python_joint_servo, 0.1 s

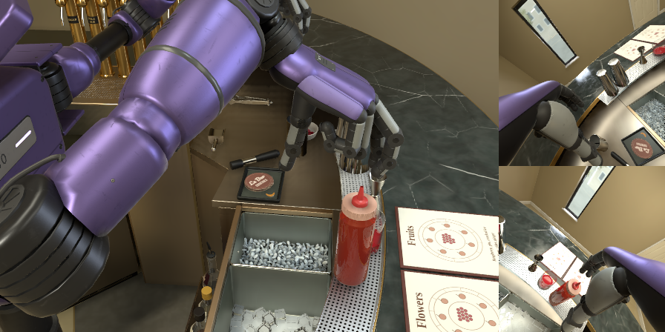R joints 117 9 -83 77 -104 93 -116, 818 30 1400, 2 -6 -100, 100 3 2, 143, tips 26 -3 220, 42 164 220, 11 167 219, -17 70 116, -37 68 104. L joints 96 81 -52 102 86 -97 18, 626 711 1389, -1 1 -100, -100 -1 1, 143, tips 26 3 220, 41 -164 220, 11 -167 219, -17 -70 116, -37 -68 105. Torso joints 518. Camera 789 -719 1926, -14 80 -59, 99 15 -3
right.servo_j([2.042, 0.156, -1.456, 1.346, -1.822, 1.619, -2.024])
right.gripper.move(0.143)
right.move_thumb(0.026, -0.003, 0.220)
right.move_index(0.042, 0.164, 0.220)
right.move_middle(0.011, 0.167, 0.219)
right.move_ring(-0.017, 0.070, 0.116)
right.move_little(-0.037, 0.068, 0.104)
left.servo_j([1.673, 1.419, -0.901, 1.773, 1.498, -1.687, 0.320])
left.gripper.move(0.143)
left.move_thumb(0.026, 0.003, 0.220)
left.move_index(0.041, -0.164, 0.220)
left.move_middle(0.011, -0.167, 0.219)
left.move_ring(-0.017, -0.070, 0.116)
left.move_little(-0.037, -0.068, 0.105)
torso.move(0.518)

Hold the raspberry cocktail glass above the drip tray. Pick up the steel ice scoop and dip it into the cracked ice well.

right.servo_j([2.070, 0.113, -1.485, 1.378, -1.830, 1.662, -2.046])
right.gripper.move(0.133)
right.move_thumb(0.026, -0.004, 0.218)
right.move_index(0.042, 0.154, 0.220)
right.move_middle(0.011, 0.155, 0.219)
right.move_ring(-0.018, 0.070, 0.116)
left.servo_j([1.629, 1.482, -0.909, 1.823, 1.516, -1.635, 0.320])
left.gripper.move(0.132)
left.move_thumb(0.026, 0.004, 0.218)
left.move_index(0.041, -0.153, 0.220)
left.move_middle(0.011, -0.155, 0.219)
